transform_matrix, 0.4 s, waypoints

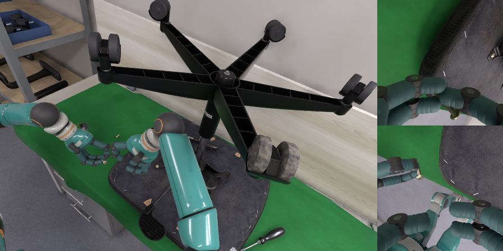R 463 -131 185, -21 48 -85, 26 -81 -52, 19, tips 0 -19 129, 12 17 131, -12 17 130. L 469 -24 99, 30 -56 -78, 51 -59 62, 0, tips 0 7 129, 12 -3 130, -12 -6 130. Camera 204 -435 747, 65 30 -69, 54 -83 15
right matrix: 0.945 0.255 -0.205 0.463 0.325 -0.814 0.482 -0.131 -0.044 -0.522 -0.852 0.185; gripper: 0.019; thumb: 0.000 -0.019 0.129; index: 0.012 0.017 0.131; middle: -0.012 0.017 0.130
left matrix: 0.803 0.514 0.300 0.469 0.586 -0.590 -0.556 -0.024 -0.109 0.622 -0.775 0.099; gripper: 0.000; thumb: 0.000 0.007 0.129; index: 0.012 -0.003 0.130; middle: -0.012 -0.006 0.130

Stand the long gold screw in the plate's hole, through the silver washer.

right matrix: 0.941 0.221 -0.256 0.444 0.327 -0.789 0.520 -0.101 -0.087 -0.573 -0.815 0.174; index: 0.012 0.017 0.130; middle: -0.012 0.018 0.130
left matrix: 0.477 0.820 0.318 0.447 0.730 -0.167 -0.663 -0.051 -0.490 0.548 -0.678 0.110; thumb: 0.000 0.005 0.127; index: 0.012 -0.003 0.129; middle: -0.012 -0.004 0.129
